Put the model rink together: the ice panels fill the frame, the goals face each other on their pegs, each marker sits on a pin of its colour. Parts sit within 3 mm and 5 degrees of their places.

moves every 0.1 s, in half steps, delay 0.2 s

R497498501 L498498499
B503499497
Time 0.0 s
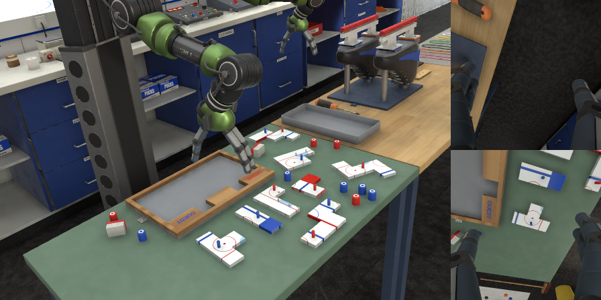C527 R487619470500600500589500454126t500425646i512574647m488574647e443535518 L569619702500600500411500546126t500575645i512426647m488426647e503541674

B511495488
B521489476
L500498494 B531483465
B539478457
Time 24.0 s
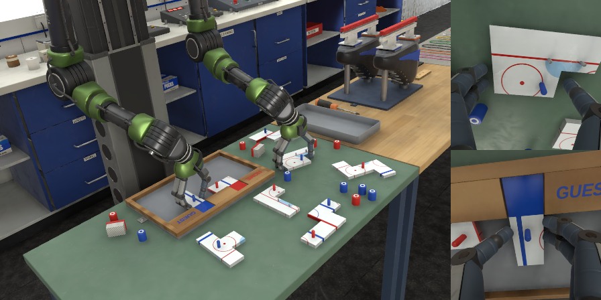C527 R463665501500600500428500431038t500474645i512530647m488530646e384579537 L542667549500600500591500542103t500561645i512440647m488440647e476580605

R500500500t500498500i500503500m500503500 Lt500494500i500505500m500504500
Rt500497500i500504500m500504500 Lt500494500m500504500
Rt500497500 Lt500494500i500505500m500504500
R497492501i500503500 L497500501t500494500i500505500m500505500
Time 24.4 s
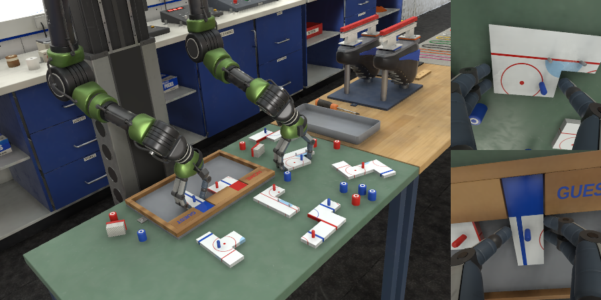C527 R463665501500600500428500431043t500472645i512532647m488532647e385579536 L542667549500600500591500542090t500553645i512445647m488445647e476580605

R497484501 Lt500499500i500501500m500501500
R497470501t500497500i500501500m500499500 Lt500491500i500506500m500506500
R497462501i500499500 Lt500481499i500513500m500513500
R497464503t500497501m500499500 Lt500474498i500519500m500519500
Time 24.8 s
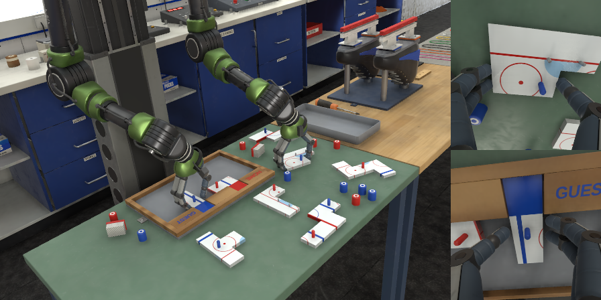C527 R463664501500600500428500431048t500469645i512535647m488534647e384579537 L542667549500600499591500542086t500551645i512447647m488447647e476580605

R499472502 Lt500476498
R499482502 Lt500475497i500521499m500521499
Rt500499500
hold
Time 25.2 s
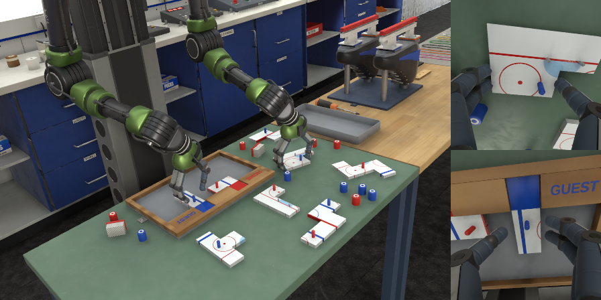C527 R463658501501600500428500431051t500466646i512534647m488534647e383579538 L542667549500600499591500542083t500548645i512448646m488447646e476580605

hold
R496496494500502500500t500496500i500503500m500504500 L492484499502498501500
R490494488500506500500t500488500i500512500m500512500 L483468494502492501500
R481488476500512500500t500480500i500520500m500520500 L459448478500478500500
R473484469500516500500t500477500i500523500m500523500 L432438464498462499500
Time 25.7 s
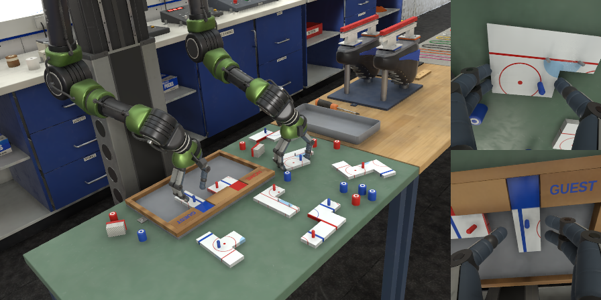C527 R463657501500600500427500431052t500465646i512534647m488534647e383578538 L542667549500600500591500543083t500548645i512448646m488448646e476580605

R464480454500524500500 L398436447498444499500
R455480443500530500500 L377440434497432501500
R448480429500536500500 L364450423485422505500
R444478421500540500500 L361456420471416508500
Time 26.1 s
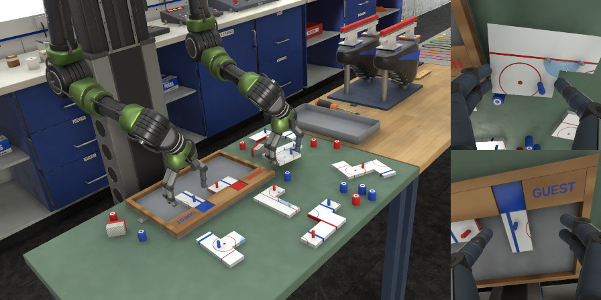C527 R459655496501600500422500438097t500442646i512556647m488556647e383578541 L532658543501600499581500559083t500548645i512448646m488448646e476580606

R439478417499542502500 L360464417455416513500
R437478416499544502500 L360468417449420515500
R436478416497544501500 L358478418454424519500
R435480418498542499500 L356486418469428520500
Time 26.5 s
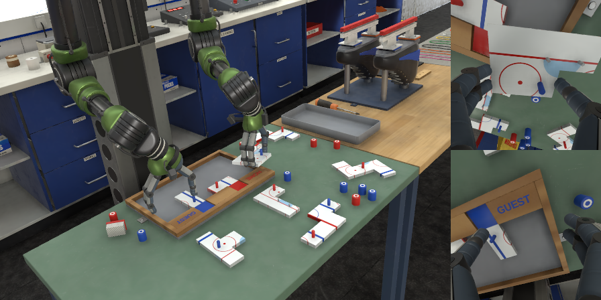C527 R451652484501600501411501455103t500439646i512559647m488559647e386578544 L511651531501599488550510586083t500548645i512448646m488448646e477580604

R436484416500540500500 L353500419485432522500
R437486416499538502500 L351510418502432522500
R441488418499534502500 L352524423524424522500
R446490428499530502500 L356534428543416523500
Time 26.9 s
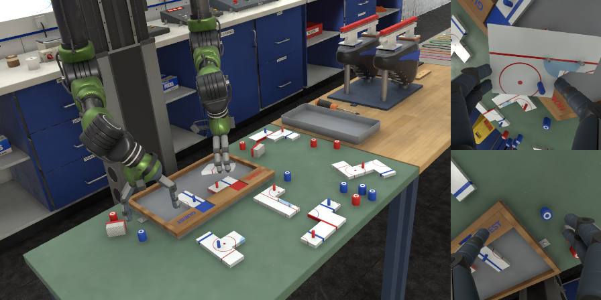C527 R439648468501600500402501482103t500439646i512559647m488560647e392579544 L484647514504593465501535594083t500548645i512448646m488448646e477580603

R454494440500526500500 L371544440549414523500
R463498452499520502500 L393548455544420519500
R472500466497514501500 L427546472529440513500
R483498478497510501500 L456540486517462506500
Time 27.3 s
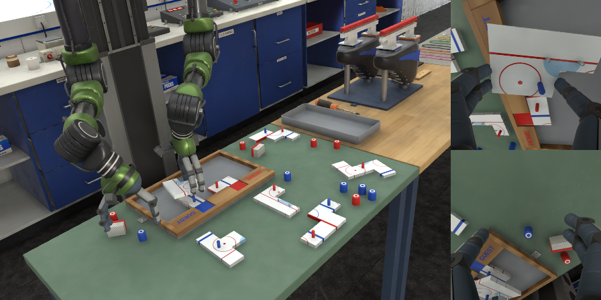C527 R429647454501600501400501501103t500439646i512559647m488560647e396580539 L460653501505599485454515587083t500548645i512448646m488448646e474577578

R491498490 L479526494505480504500
hold
R499498502500500500500
hold
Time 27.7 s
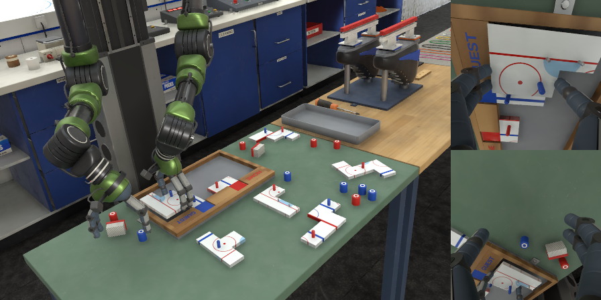C527 R425647449501600500400501509103t500439646i512559647m488560647e397580536 L449661498502600501431501572083t500548645i512448646m488448646e471571564

hold
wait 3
R502498505
hold
hold
